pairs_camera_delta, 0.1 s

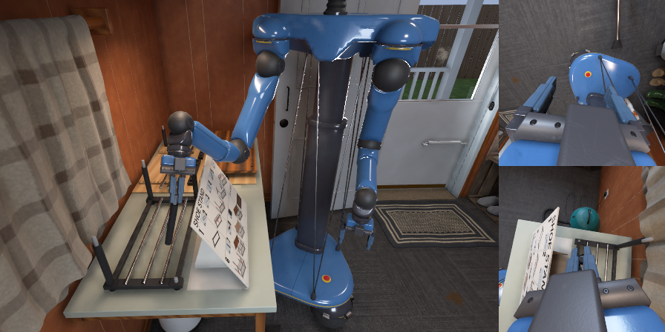R -212 95 808, -3 99 -12, -93 -8 -37, 11. L 424 308 1130, 1 86 50, -94 -16 29, 94. Base. Camera 1549, -1 -86 -50

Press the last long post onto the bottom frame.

R: position x=+10 y=+29 z=-33 rotation rx=+1.3 ry=-6.0 rz=-6.7 grip=-10 | L: position x=+0 y=+0 z=+0
